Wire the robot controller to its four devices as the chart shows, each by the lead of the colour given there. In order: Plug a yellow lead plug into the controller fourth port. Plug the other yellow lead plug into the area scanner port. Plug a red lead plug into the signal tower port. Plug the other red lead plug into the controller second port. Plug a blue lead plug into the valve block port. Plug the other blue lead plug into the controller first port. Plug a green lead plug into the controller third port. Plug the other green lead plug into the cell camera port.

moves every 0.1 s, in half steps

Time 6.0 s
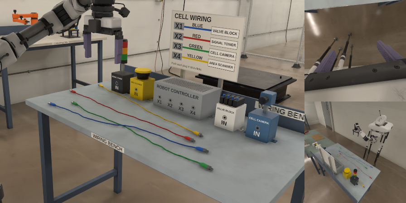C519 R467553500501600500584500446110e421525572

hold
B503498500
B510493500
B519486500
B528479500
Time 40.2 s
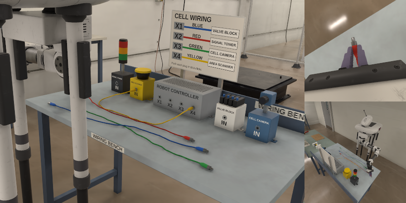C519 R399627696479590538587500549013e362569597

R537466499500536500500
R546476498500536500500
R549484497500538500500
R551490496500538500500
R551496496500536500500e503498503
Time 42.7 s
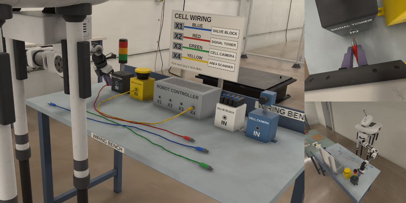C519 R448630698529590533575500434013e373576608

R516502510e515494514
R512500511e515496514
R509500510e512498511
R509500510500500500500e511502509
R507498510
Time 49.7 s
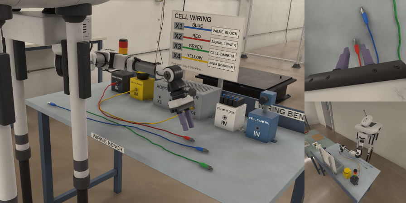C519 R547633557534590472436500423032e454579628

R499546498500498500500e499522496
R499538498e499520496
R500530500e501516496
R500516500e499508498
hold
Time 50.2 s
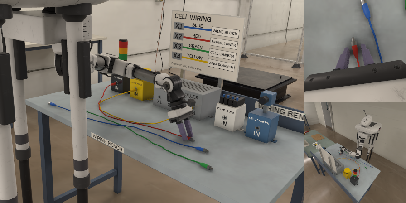C519 R547643556534590473437500422032e453584627

hold
R500500500
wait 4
R501502502
hold
R500500500
hold
R500500500500500500468
hold
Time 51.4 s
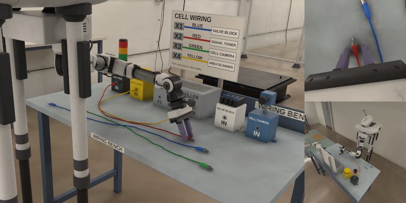C519 R547643557534590473437500422032e453584627

hold
hold
hold
hold
R500486500500498500500
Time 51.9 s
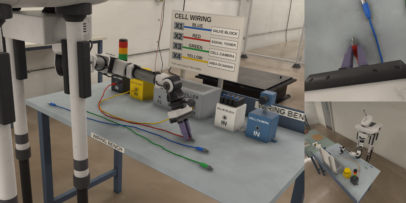C519 R547643557534590473437500422013e453584627

R500464500500494500500
R501450502500484500500
R500448506500472500500
R498452513500466500500e497474505
R496454520500464500500e494472506
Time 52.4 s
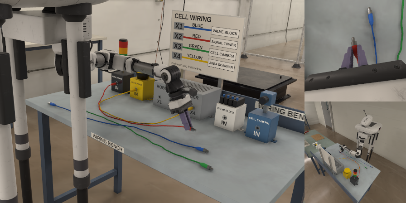C519 R546631558539590480453500412013e453578628

R489458526500462500500
R485466534500462500500
R483474541500464500500
R481482546501464502500
R480488548501462502500
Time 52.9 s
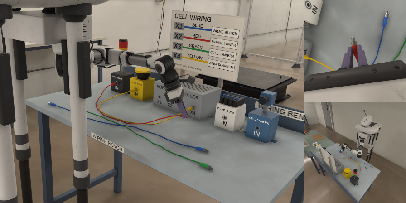C519 R543622568543590494487500401013e447574630

R478496549500462500500e466490506
R478498551500462500500e470496503
R478500549501464502500e471498503
R476500550501464502500e473498502
R476502550500462500500e471498503
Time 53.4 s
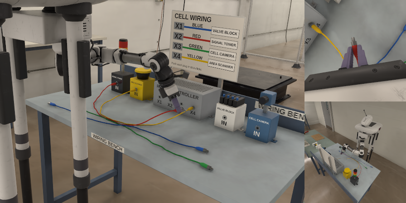C519 R536621582542590509522500402013e439573631

R476500551502462499500e475500501
R476500551503462501500e477500501
R476500550500462500500e477498501
R475500548500464500500e477498501
R476500550500464500500
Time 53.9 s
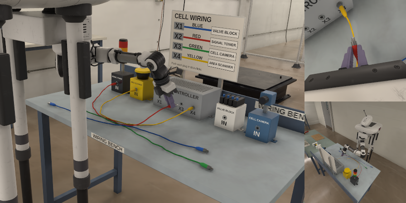C519 R530621596537590524555500416013e432573631

R476500550500462500500
R473500555501466502500
R468500565501476502500
R462502579500486500500e433498494
R460504588e423496489
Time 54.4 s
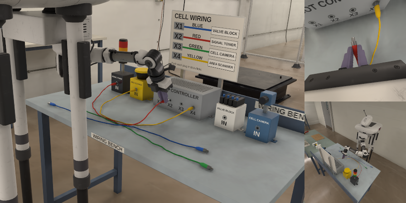C519 R522622613529590532575500434013e421574630

R471514587500498500500e434502489
R488528575e460512492
R501534558e488514495
R511534541e499516498
R511526522e506512500
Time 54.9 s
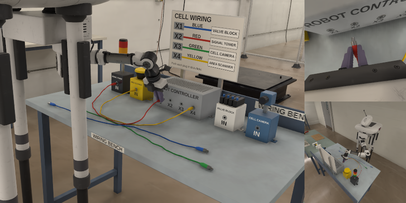C519 R519629631528590532575500434013e412577628

R507512508
hold
hold
hold
R511500501
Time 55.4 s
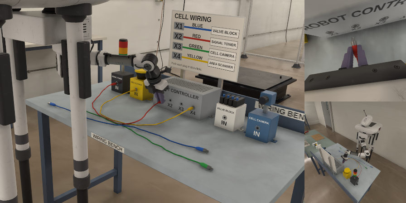C519 R520630632528590533575500434013e413577628

R520502504
R523502505
R519500509
R515500508
R512500511
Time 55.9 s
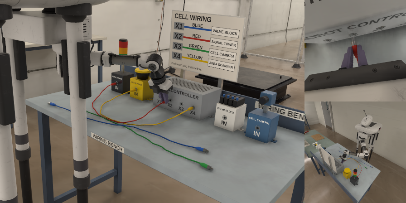C519 R525631634528590533575500434013e418578629

R509500510
R509500508
R509500510
R510500512
R510500512
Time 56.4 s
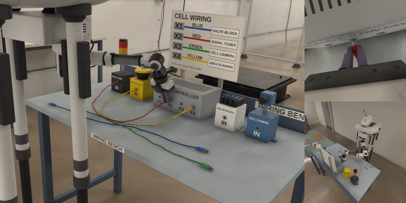C519 R527631636528591532575500434013e420578630

R511500513
R512500517
R514500519503500497500e503496501
Re503494501
hold
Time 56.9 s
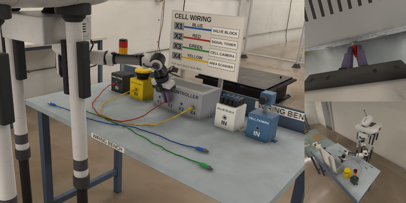C519 R528631637527591532575500434013e421577630

hold
hold
R504500505
R498500501
R497500499
hold
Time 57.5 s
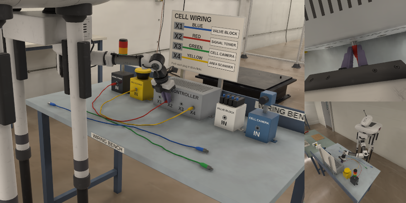C519 R528631637529590533575500434013e420578630

hold
R497498499500500500519
hold
hold
hold
hold
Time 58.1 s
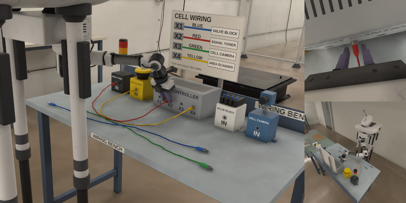C519 R528630637529590533575500434032e420578630

hold
R496490495
R491470484500502500500
R494456473500512500500
R500456460500524500500e488472502
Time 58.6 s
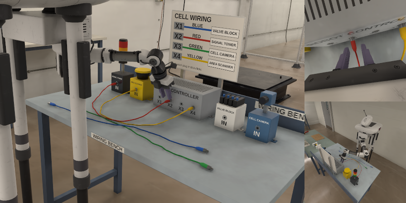C519 R527623633531590531571500430032e418575630

R507468450500534500500
R516478445500536500500
R524488442498536501500
R526496442498536501500
R528500441500536500500
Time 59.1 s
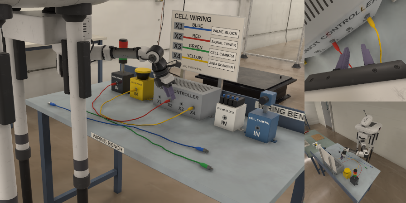C519 R532619617539590519544500410032e420572630

R527500439500536500500e522500504
R527500439500538500500e526496502
R528500441500538500500e528498502
R528502441500536500500e532500502
R528504441499536498500e532504501
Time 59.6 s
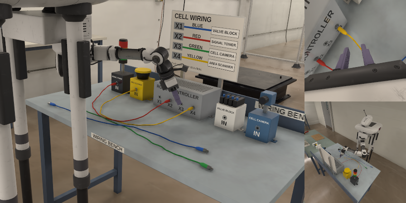C519 R539620601543590505510501400032e428572631

R525504440497536499500
R525506440498536501500
R526512442500536500500
R524514444500536500500
R522518445500536500500
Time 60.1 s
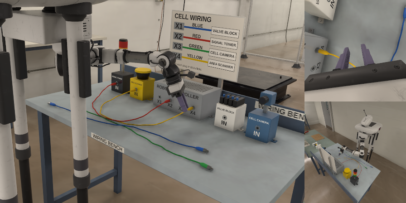C519 R546622585542590490475500403032e438575631

R522522445500536500500e542510495
R521524447499536498500e538510494
R520526452499534498500e536514493
R514522464500524500500e529514493
R505512484500512500500e513508496
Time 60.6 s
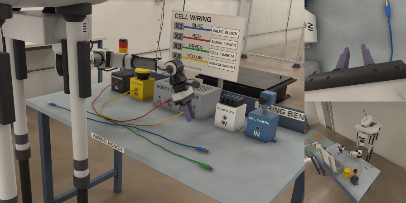C519 R551629572537590478449500414032e448578629

Re502500499
hold
hold
B498498500
B490491500
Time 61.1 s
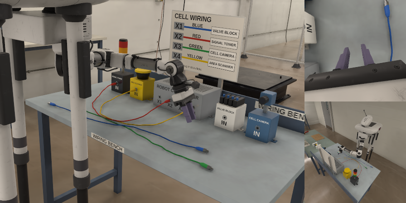C519 R551629572537590478449500414032e448578629

B479482500
B470473500
B464468500
R502500499 B461466500
B462467500
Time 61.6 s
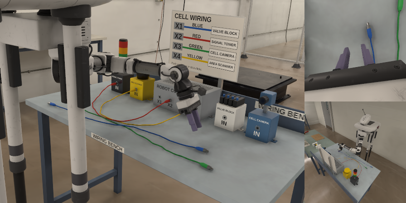C519 R555629548537590478449500414032e452578607

B467471500
B474477500
B484486500
hold
hold
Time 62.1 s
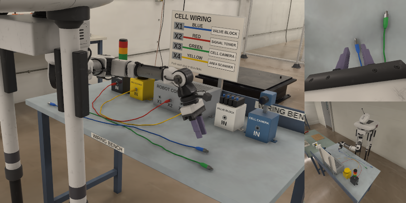C519 R557629535537590478449500414032e454578591

R500522500 B500500500
R503542495
R502550493500498500500
R499546498
R500540500
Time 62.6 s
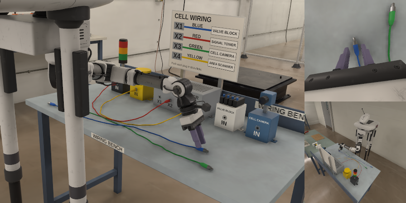C519 R557640534538590478449500414032e454584590

R500530500
R500516500e500502500
hold
R500500500
hold
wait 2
